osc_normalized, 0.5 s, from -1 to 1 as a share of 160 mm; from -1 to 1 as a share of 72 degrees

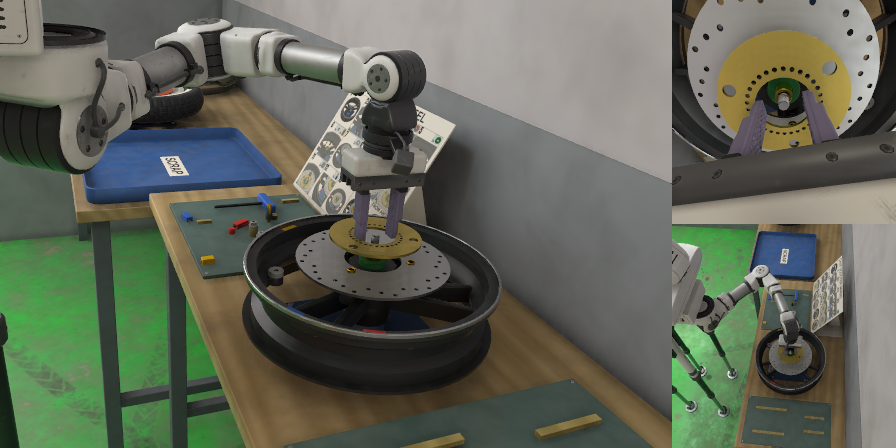R 660 -48 165, 0 0 -100, -100 -1 0, 40. Base. Camera 249 -801 541, 38 83 -40, 92 -38 8

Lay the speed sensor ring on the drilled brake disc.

[0.003, 0.001, -0.168, 0.000, 0.000, 0.000, 0.10, 0.000, 0.000, 0.000]
